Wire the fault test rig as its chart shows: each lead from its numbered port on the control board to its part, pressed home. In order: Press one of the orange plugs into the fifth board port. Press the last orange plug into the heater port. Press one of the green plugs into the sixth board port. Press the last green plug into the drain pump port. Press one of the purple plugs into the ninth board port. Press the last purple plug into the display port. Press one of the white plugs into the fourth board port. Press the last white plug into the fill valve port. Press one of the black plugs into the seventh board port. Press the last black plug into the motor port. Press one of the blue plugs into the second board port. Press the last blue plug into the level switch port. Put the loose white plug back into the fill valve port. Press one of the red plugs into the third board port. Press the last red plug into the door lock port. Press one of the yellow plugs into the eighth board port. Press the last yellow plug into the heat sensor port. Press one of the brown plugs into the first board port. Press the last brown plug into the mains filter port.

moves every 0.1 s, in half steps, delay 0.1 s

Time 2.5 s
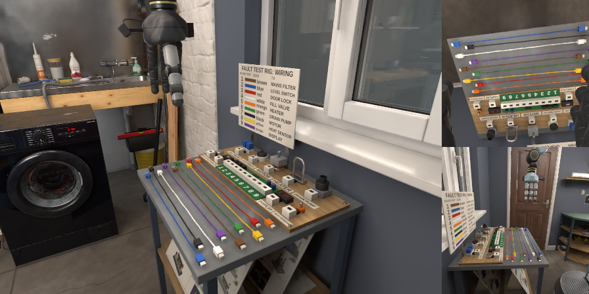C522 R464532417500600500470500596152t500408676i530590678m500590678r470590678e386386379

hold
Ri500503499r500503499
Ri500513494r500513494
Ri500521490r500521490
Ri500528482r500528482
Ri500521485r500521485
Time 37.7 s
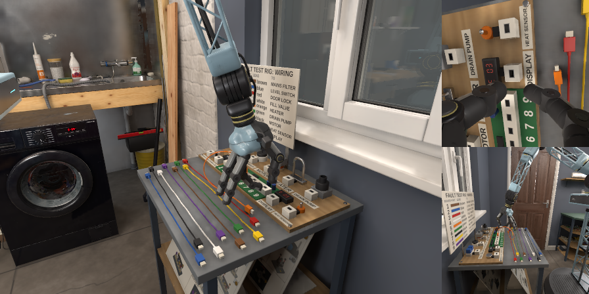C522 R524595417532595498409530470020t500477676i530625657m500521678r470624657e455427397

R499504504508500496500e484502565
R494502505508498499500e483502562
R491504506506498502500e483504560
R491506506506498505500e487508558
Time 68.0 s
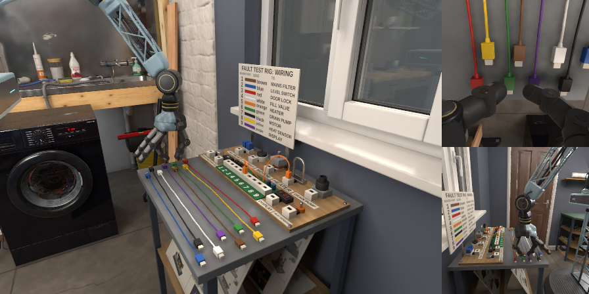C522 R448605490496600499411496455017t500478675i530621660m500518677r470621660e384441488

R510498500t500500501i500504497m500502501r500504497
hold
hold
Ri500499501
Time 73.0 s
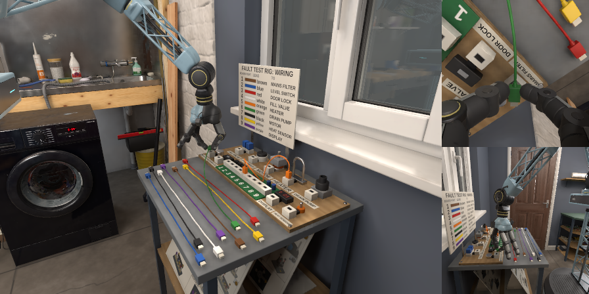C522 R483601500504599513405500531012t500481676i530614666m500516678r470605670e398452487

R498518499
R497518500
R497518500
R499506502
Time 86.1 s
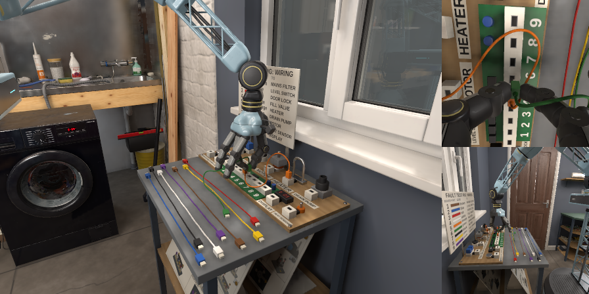C522 R517597447496600498411496455005t500484675i530597676m500513677r470595676e434450462

R504504498503500502500
R507510500503500502500
R506516499503500502500
R503518500
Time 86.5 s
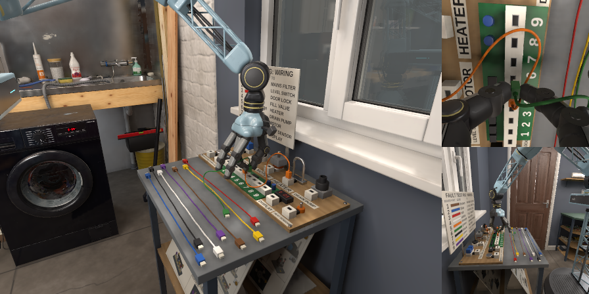C522 R517598447495600500411495455005t500484675i530597676m500513677r470595676e436452460

R500518500
R499520502500500500500
R499522502
R500526500
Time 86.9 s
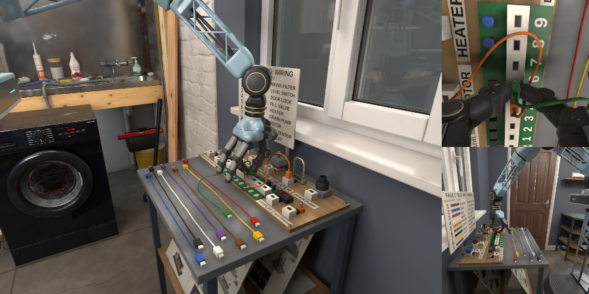C522 R518600447494600500411495455005t500485675i530597676m500513677r470595676e437453460

hold
R498514499
hold
hold
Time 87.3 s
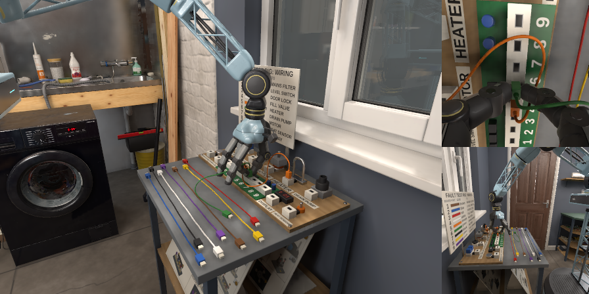C522 R518602447494600500411495455005t500485675i530597676m500514677r470595676e438455460

R500506500t500515494i500499500m500476489
R500498500t500513495m500479491
R500498500t500508497i500507496m500485494r500507497
Rt500498499i500517490m500498498r500517491
Rt500492501i500523485m500507501r500523487
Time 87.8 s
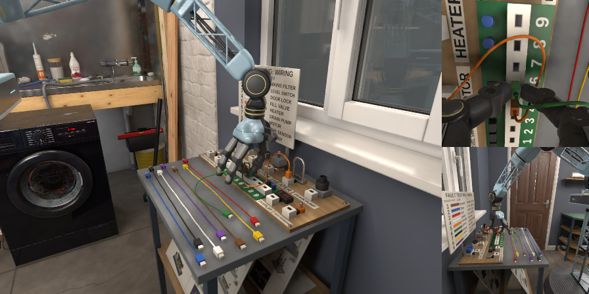C522 R518602447494600500411495455007t500484675i530603673m500514678r470601673e438454460

Rt500491501i500522484m500508501r500520487
Rt500491501i500514489m500508501r500515489
Rt500496500m500507500
Ri500503498m500505500
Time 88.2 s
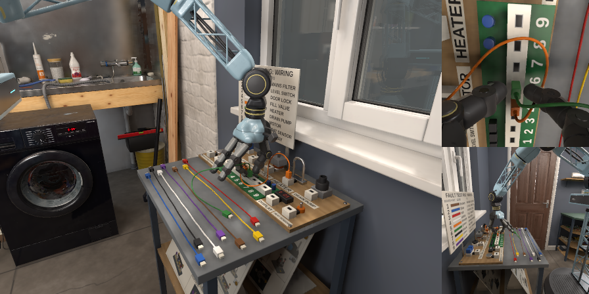C522 R518602447494600500411495455023t500475676i530623658m500522678r470621660e438454460

R500496500r500504496
R500474500
R503446500
R503416500m500500501r500504496e479444492
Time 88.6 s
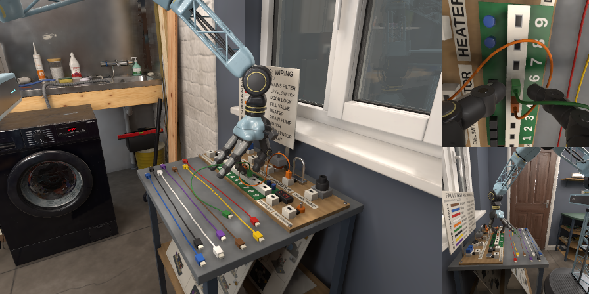C522 R518598447494600500411495455026t500476676i530625657m500525678r470622660e437453460

R502400497t500501500r500504497e474436488
R499402492m500496500
R489420482t500503499i500499501m500495498r500502498
R474454461498502499500t500501500i500499500m500497499r500501499
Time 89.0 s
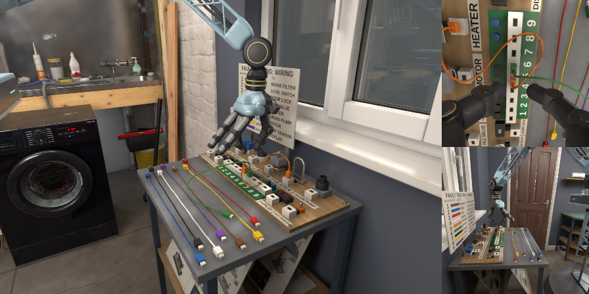C522 R517577446495600501411496455023t500477675i530625657m500523678r470624658e430437458

R457488441500502497500m500497499
R446516422500502497500t500502500i500498502m500495499r500496504
R441532416500502497500t500500501i500503497m500500501r500500499
R443550420500504497500t500501500m500499500r500500499
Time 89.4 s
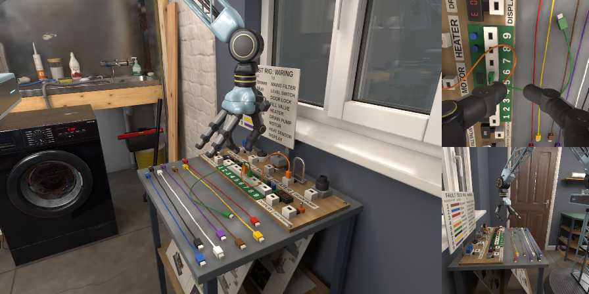C522 R507578431497600501410498457017t500478675i530620661m500519677r470622659e428429453

R445562427500504497500t500499501i500505496m500502501r500503498
R453574433500502497500
R460578440i500505496
R469566455498500499500i500502498
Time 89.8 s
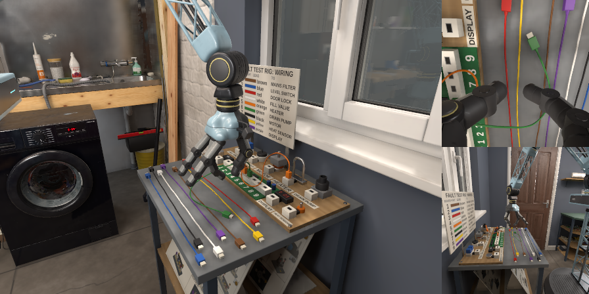C522 R497593417499600501409500458020t500477676i530624657m500520678r470625657e436431446

R478548469
R488524486
R496508495i500502498
hold
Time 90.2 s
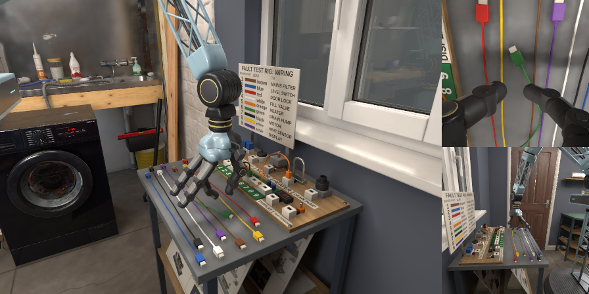C522 R494600412500600500409500458020t500477676i530623659m500520678r470625657e440434443

hold
R501504498500492500500
R502508494500484500500
R502510487500474500500
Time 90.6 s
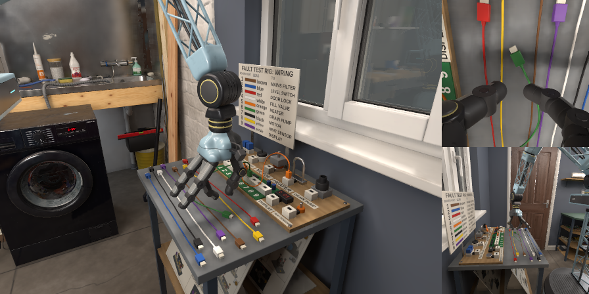C522 R494601412500600500412500453020t500477676i530623659m500520678r470625657e440434442

R502512484500468500500
R504514485500466500500
R504514485500464500500
R504516485500464500500
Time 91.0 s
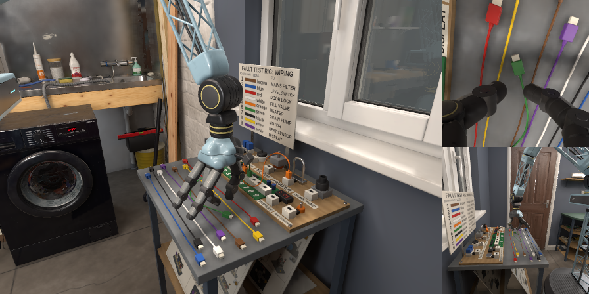C522 R495604409500600500426500433020t500477676i530623659m500520678r470625657e444434437

R501518486500466500500
R501522488500474500500
R502524491500480500500
R500528497
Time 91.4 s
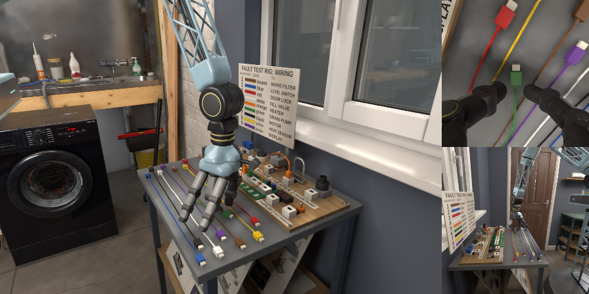C522 R495607407500600500440500420020t500477676i530623659m500520678r470625657e448435432

R500526497
R500518500
hold
R498508499500500500500t500503500i500502498m500497500
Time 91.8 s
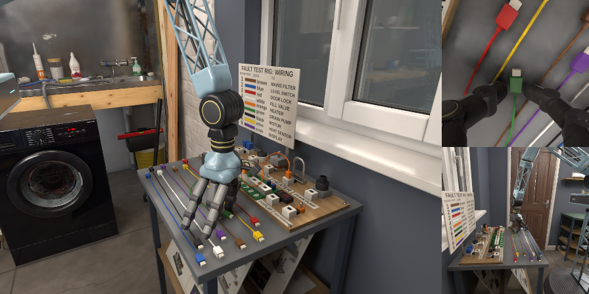C522 R495611407500600500443500418019t500478676i530623659m500520678r470625657e451438430

Rt500504500m500495500
hold
Rt500505500m500495500
Rm500499500
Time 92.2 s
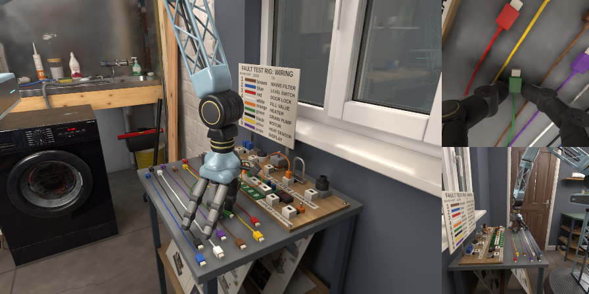C522 R495611407501600501443501418014t500480676i530622660m500517678r470625657e451438429

Rt500502499i500502498m500496498r500499501
Rt500503499i500498501m500494498r500493506
Ri500496503
Rt500504499i500496503m500494498r500492506
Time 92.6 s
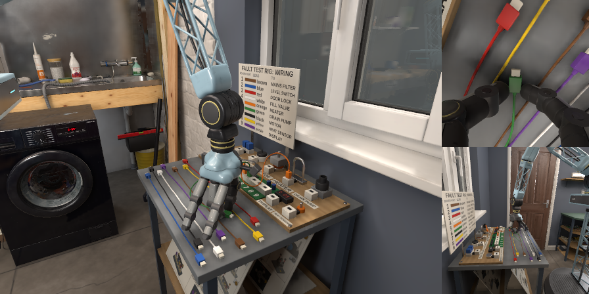C522 R495611407501600501443501418012t500480676i530617664m500516678r470620661e451438429

Ri500498501r500492506
Rr500492506
Ri500502499r500492505
Rr500493505
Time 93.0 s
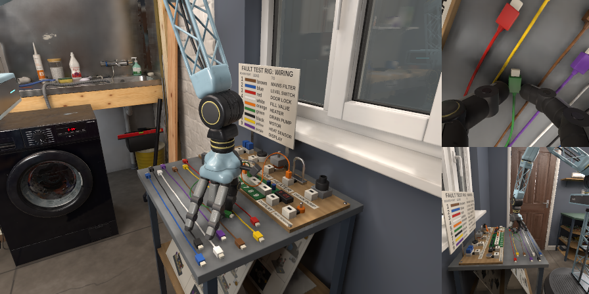C522 R495611407501600501443501418012t500480676i530610669m500515678r470611667e451438429

R498492499
R498468499
R503438500499502502500e468460513
R506420499499506502500
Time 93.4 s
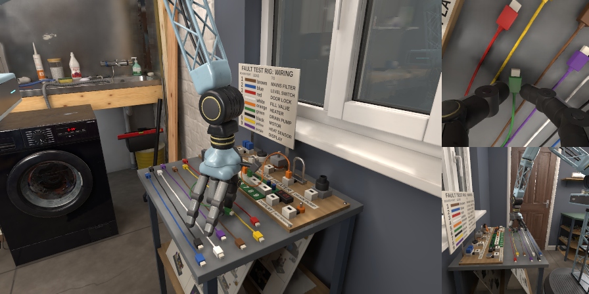C522 R495605407500600500442501418012t500480676i530614666m500516678r470607671e447433430

R517428498500514500500
R528452496500526500500
R537474490499534502500
R541490488499538502500
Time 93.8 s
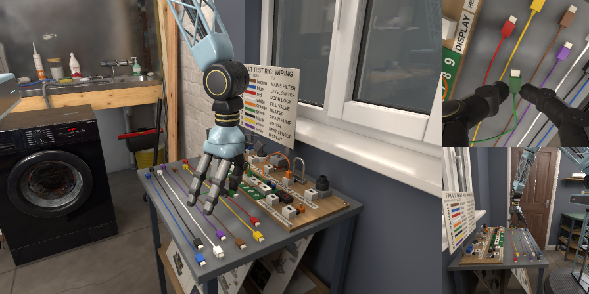C522 R500593405500600500429500429012t500480676i530614666m500516678r470607671e442429434

R542500491500540500500
R540504490500540500500
R541504488500538500500
R543502489500538500500
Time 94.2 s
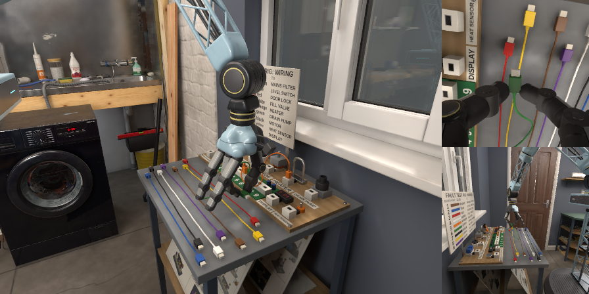C522 R509593403499600500412500453012t500480676i530614666m500516678r470607671e444436438

R540504490500540497500
R541504488500540497500
R540504490500538500500
R543502489500538500500
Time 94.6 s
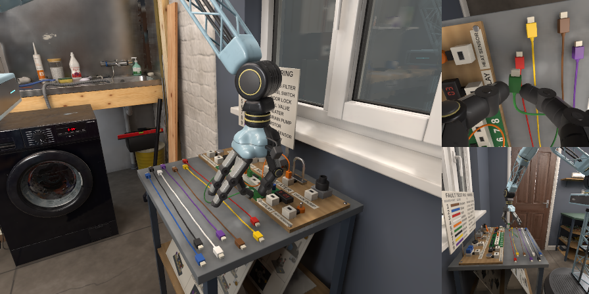C522 R518594401500600500402500480012t500480676i530614666m500516678r470607671e447443441

R543504489500538497500
R541504488500540497500
R542504487500538500500
R547508487500536500500
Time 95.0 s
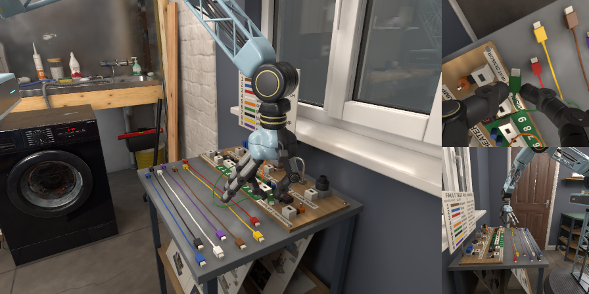C522 R527595399500600500400500509012t500480676i530614666m500516678r470607671e450451442

R550512487501528498500
R548518489501516498500
R538516489500508500500
R519508494
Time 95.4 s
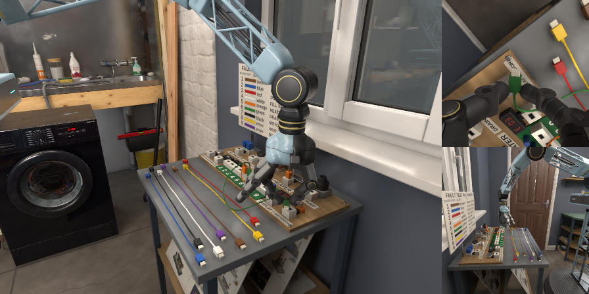C522 R536598396499600500403499523012t500480676i530614666m500516678r470607671e455459439

hold
hold
R500500500
hold
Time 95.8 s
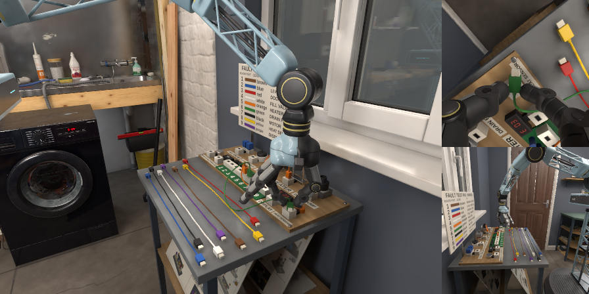C522 R537598396500600500403500523012t500480676i530614666m500516678r470607671e455460439

R500508500
R500524500
R500534500
R500534500
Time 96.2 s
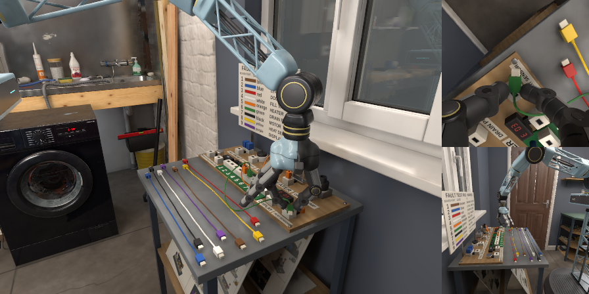C522 R537602396500600500403499523012t500480676i530614666m500515678r470607671e456463439

R500522500500500497500
R498512499
R500496500501498498500
R499478502
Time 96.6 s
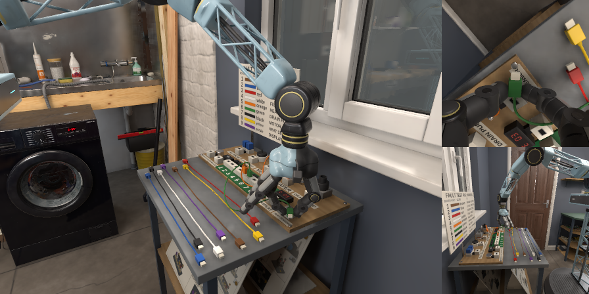C522 R537605396501600500403501523012t500480676i530614666m500515678r470607671e457464439

R498472506507494500500
R496478509513486502500
R494490511519480502500
R494496515523476502500
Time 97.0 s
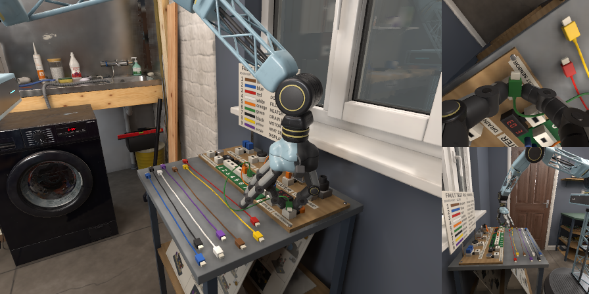C522 R536601398500600508401499514012t500480676i530614666m500515678r470607671e458458434

R491498518523474502500
R494498518524474501500
R493500520526474502500
R492500517526474502500
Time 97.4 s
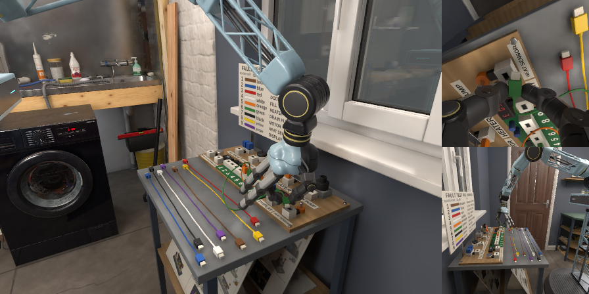C522 R535600402497597523400497497012t500480676i530614666m500515678r470607671e460455426

R494498518526474502500
R494498518526474502500
R495502516526476502500
R495510516528478503500
